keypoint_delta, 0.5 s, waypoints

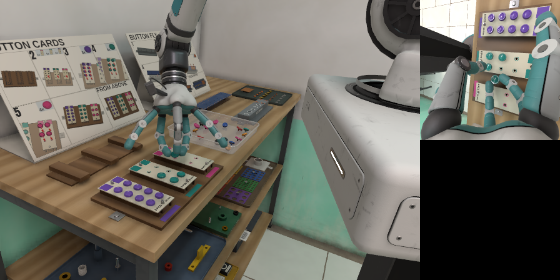R -53 315 635, 11 83 -55, -17 56 81, 34, tips 0 -24 146, 103 -33 137, 16 21 146, -16 19 146, -104 -34 137. Base. Camera 393, 3 41 91, 100 -8 0

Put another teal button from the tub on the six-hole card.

R484519481510499502507496492t500500500i500500500m498499500r502499499l500500500 B500500500
